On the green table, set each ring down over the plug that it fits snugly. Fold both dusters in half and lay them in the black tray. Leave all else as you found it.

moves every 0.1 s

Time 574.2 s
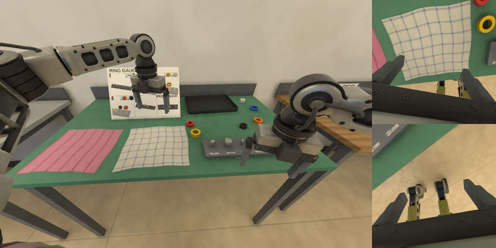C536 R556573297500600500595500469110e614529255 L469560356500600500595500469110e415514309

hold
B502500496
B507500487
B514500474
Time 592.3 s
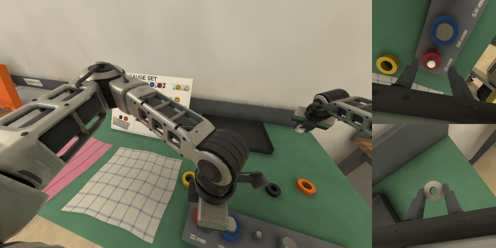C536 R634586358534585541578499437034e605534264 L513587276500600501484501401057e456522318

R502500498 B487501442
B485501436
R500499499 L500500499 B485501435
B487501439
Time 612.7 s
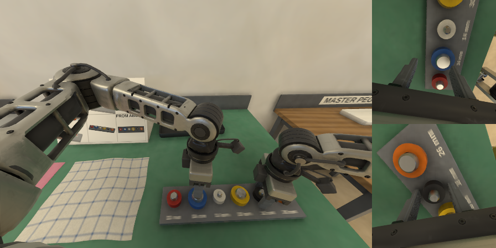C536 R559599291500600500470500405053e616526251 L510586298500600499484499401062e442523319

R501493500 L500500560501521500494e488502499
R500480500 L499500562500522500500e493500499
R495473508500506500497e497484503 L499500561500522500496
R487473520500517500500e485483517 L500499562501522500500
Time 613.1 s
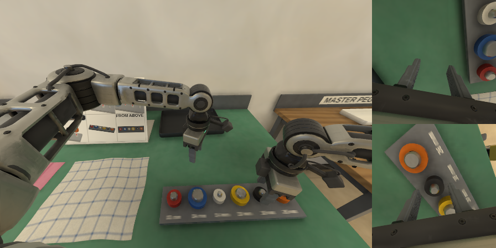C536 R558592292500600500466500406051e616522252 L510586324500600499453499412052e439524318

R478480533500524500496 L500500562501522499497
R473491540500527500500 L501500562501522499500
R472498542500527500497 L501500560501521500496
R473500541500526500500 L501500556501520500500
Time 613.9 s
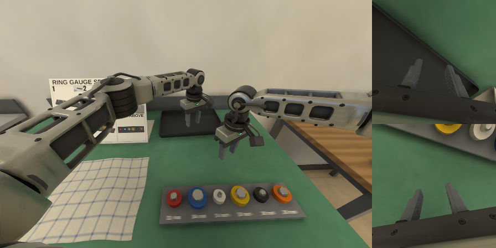C536 R538587322500600500413500450044e591521275 L510587370500600499414499450045e460529318

L502500505501502499497
R500500500501500501500 L502499500501500500497
L501500500500500500500
R501500500500500500500 L501500500500500500500
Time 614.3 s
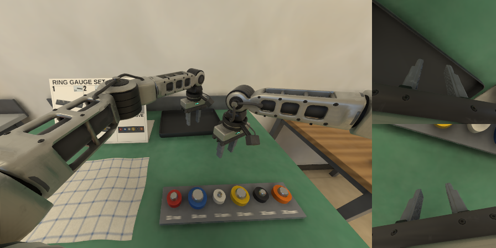C536 R537587323499600500412500452044e590521275 L510587371500600500413500451042e462529318

L500500500
hold
hold
hold
B498500503
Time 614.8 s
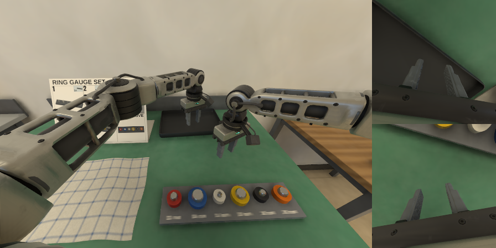C536 R538587323500600500412500452044e590521275 L511587371500600500413500451042e462529318

B494500510
B489500518
R499500499 B483500527
L499500500 B478499535
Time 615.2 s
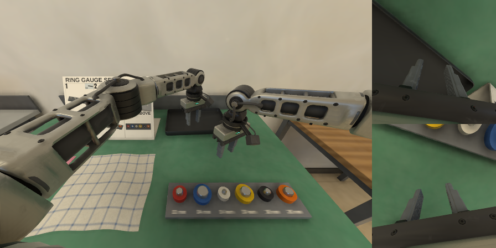C536 R538587323500600500412500452044e590521275 L510587371500600500413500451042e462529318

B473499543
R499500500 L499500499 B469498550
B464498557
B461498563
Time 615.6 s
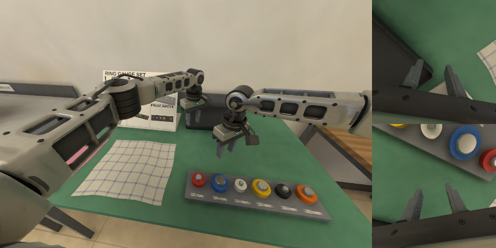C536 R537587323500600500412500452044e590521275 L510587371500600500413500451042e461529318

L499499500 B458498568
B455497572
B453496575
R499499500 B451496578
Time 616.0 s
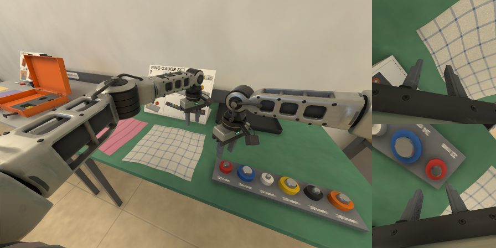C536 R537587323500600500412500452044e590521275 L510587372500600500413500451042e461530318

B451497580
B450497580
B450496580
R501500499 B451496579
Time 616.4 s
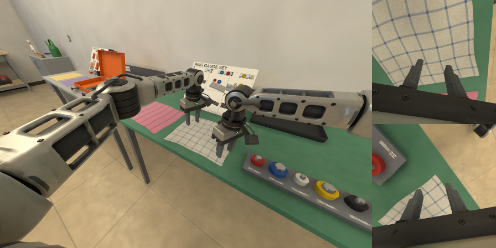C536 R537587324500600500412500452044e590521275 L510587371500600500413500451042e461529318

B452496577
B454497574
B457497570
B460498565
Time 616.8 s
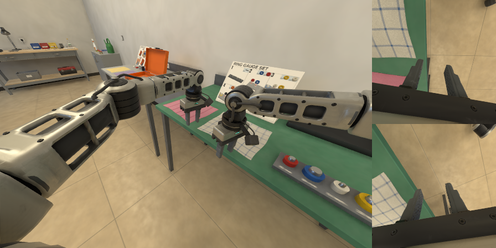C536 R537587324500600500412500452044e590521275 L510587372500600500413500451042e461530318

B463498559
B467498553
R501500500 L501500500 B471499546
B476499538
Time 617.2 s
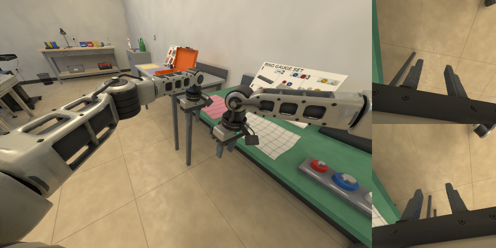C536 R537587324500600500412500452044e590521275 L510587372500600500413500451042e461530318

B481499531
R501500500 L501500500 B487500523
B492500514
R501500500 L502501500
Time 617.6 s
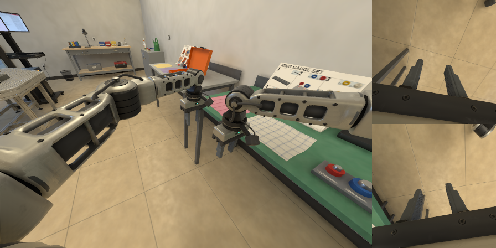C536 R537587323500600500413500452044e590521275 L510587371500600500413500451042e462529318

B504500500
B512500498
B521500498
B530500497
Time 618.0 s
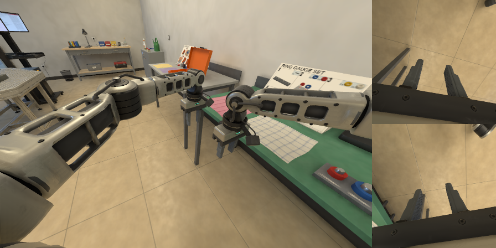C536 R538587323500600500412500452044e590521275 L511587371500600500413500451042e462530318

B538500496
B546500495
B552500494
B557500493
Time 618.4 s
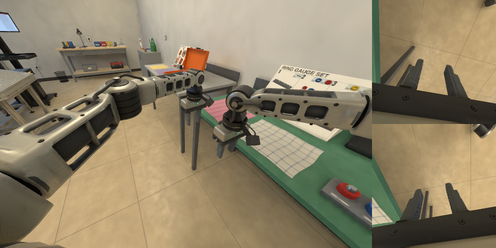C536 R538587323500600500412500452044e590521275 L511587371500600500413500451042e462530318

B561500493
B565499493
B567499493
B568500492
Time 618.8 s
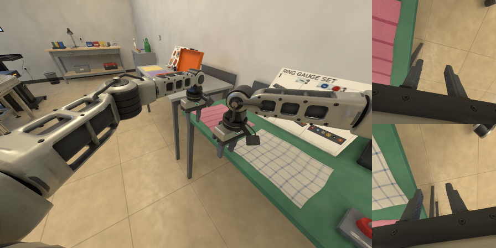C536 R538587323500600500412500452044e590521275 L511587371500600500413500451042e462530318

B568500492
B567499492
L500500500 B565499493
B562500493
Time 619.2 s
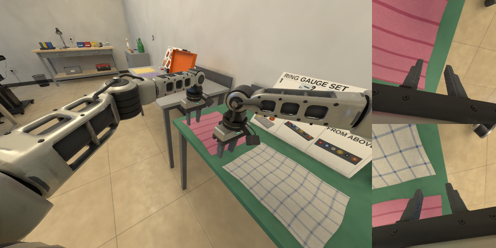C536 R538587323500600500412500452044e590521275 L511587371500600500413500451042e462530318

R500500500 B557500494
B551500494
B545500495
B538500496
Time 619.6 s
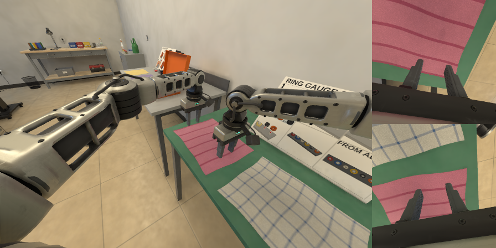C536 R538587323500600500412500452044e590521275 L510587371500600500413500451042e462530318

B530500497
B522500497
B513500498
hold
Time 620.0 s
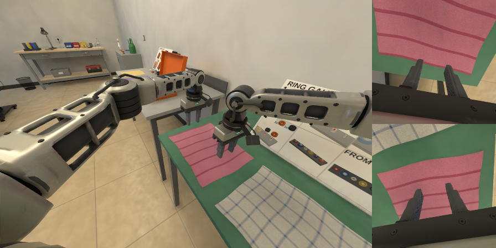C536 R538587323500600500412500452044e590521275 L510587371500600500413500451042e462529318

hold
hold
hold
R501503500 L501504501
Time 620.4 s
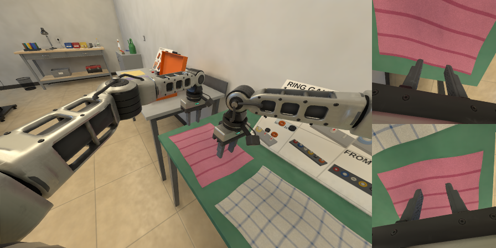C536 R538587323500600500412500452044e590521275 L511587371500600500413500451042e462530318

R505519499500501500500 L506519502500501500500
R508535499 L511535503500502500500
R507535500500501500500 L509536503500502500500
R503525500 L503526501
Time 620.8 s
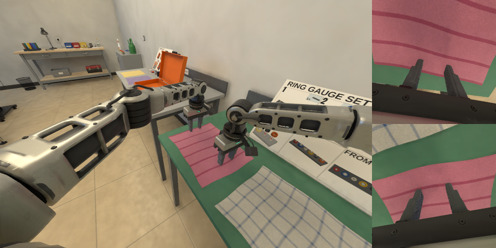C536 R540599323500600500412500453044e591527275 L514599372500600500412500453042e469536316

R500517499 L499517500
R499513500 L500513500
R500507500 L501507501
R500503500500500500492 L500503500500500500496
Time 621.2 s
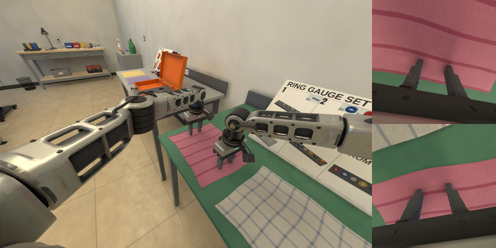C536 R540604323500600500412500453044e591530275 L514604373500600500412500453042e471539316

hold
R500503500499500500490 L501503501500500500490
R500503500500500500492 L501503501500500500490
R500503500500500500490 L500503500500500500493
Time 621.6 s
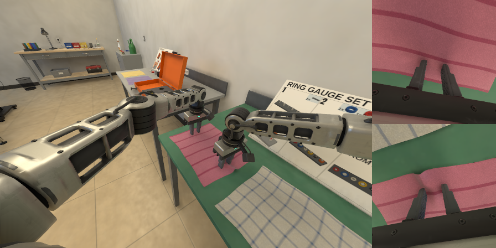C536 R540604323500600500412500453030e591530275 L514604373500600500412500453029e471539316

hold
R501503500499500500490 L500503500499500500490
hold
R500503500500500500493 L500503500500500500493
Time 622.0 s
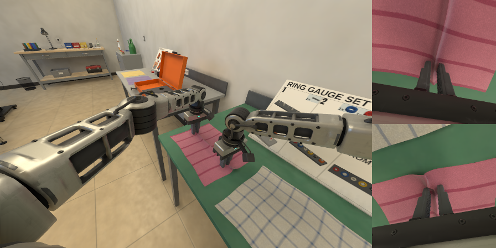C536 R540604323500600500412500453015e591530275 L514604373500600500412500453013e471539315

R500503500500500500493 L500503500500500500493
L500503500500500500495
R500503500500500500495
hold
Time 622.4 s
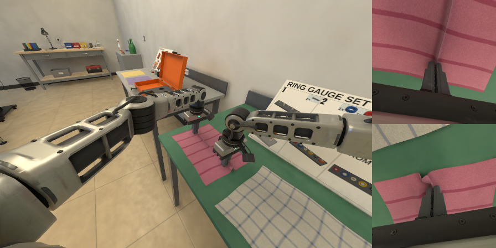C536 R540604323500600500412500453002e591530275 L514604373500600500412500453002e471539316

hold
hold
R500491500 L499491500
R501478500 L499478500
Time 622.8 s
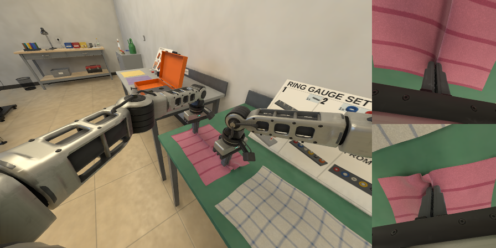C536 R540601323500600500412500453002e591529275 L514601372500600500412500453002e470538315

R501463500 L499463500
R500455498499499500500 L500454499500499500500
R501452497499498500500 L498451496500498500500e492472502
R503452494499497500500 L497452491499497500500e485472502
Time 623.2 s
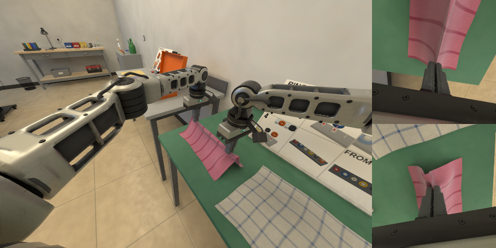C536 R541581322500600500413500451002e593520273 L513581371500600500413500451002e466529317

R505454489500493499500 L493454482499493500500e474474503
R507458483500490499500 L491457473500490500500
R509464478499486500500 L487464462500486500500
R512470474499483500500 L485471454499483500500
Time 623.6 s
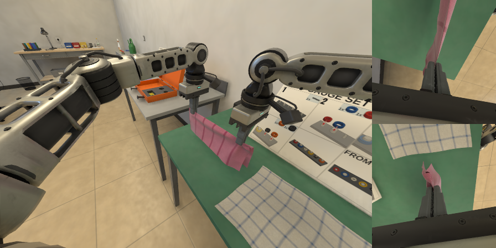C536 R544564314500600500423500436002e598511268 L509564358501600501422501437002e451519318

R512479472499482500500 L485479448499481500500e460487496
R511486473499482500500 L486485447499481500500e465488494
R509492478499484500500 L488492455499484501500
R506496485500488500500 L491497466498488501500
